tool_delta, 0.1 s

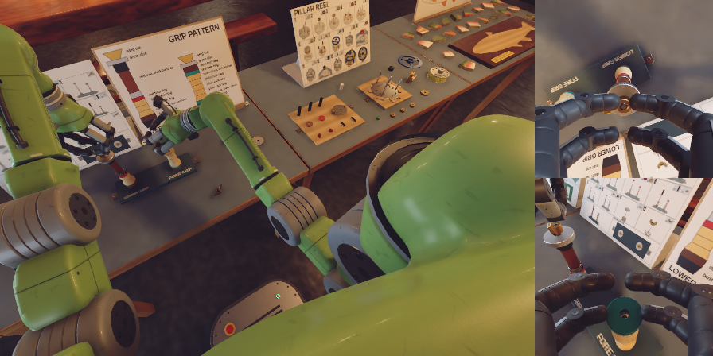R -333 489 456, -86 49 14, 16 0 99, 8, tips 18 -15 128, 18 9 127, -18 23 130, -18 -24 130. L -443 456 376, -1 100 0, -100 0 -7, 8, tips 18 12 130, 18 -11 130, -18 -12 130, -18 12 131. Base. Camera 1456, 0 85 53, 100 0 0

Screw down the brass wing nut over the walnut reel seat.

R496500503500500500501i500500500m500491497r500509497 L500500501500500442501t500500500i500500500m500500500r500500500 B500500500
